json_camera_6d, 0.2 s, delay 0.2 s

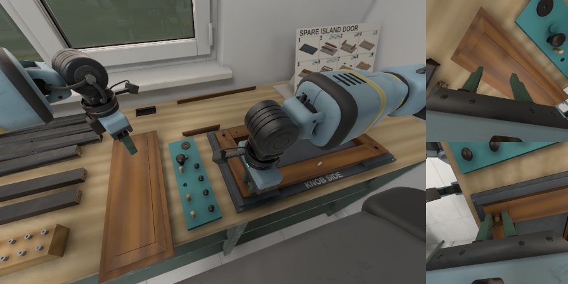R 98 113 428, 1 66 75, -30 -72 63, 22. L -249 4 462, 1 66 75, 71 52 -46, 60. Base. Head -17 49. Camera 442, 0 -66 -75
{"right": {"position": [0.098, 0.113, 0.428], "rotation": [-0.955, 0.228, -0.190, -0.296, -0.717, 0.631], "gripper": 0.022}, "left": {"position": [-0.249, 0.004, 0.462], "rotation": [0.699, -0.542, 0.466, 0.715, 0.523, -0.464], "gripper": 0.060}, "base": [0.000, 0.000, 0.000], "head": [-0.299, 0.849]}

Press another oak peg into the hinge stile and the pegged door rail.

{"right": {"position": [0.065, 0.094, 0.398], "rotation": [-0.900, 0.332, -0.283, -0.437, -0.677, 0.592], "gripper": 0.026}, "left": {"position": [-0.249, 0.004, 0.463], "rotation": [0.699, -0.542, 0.466, 0.715, 0.523, -0.465], "gripper": 0.060}, "base": [0.000, 0.000, 0.000], "head": [-0.297, 0.849]}
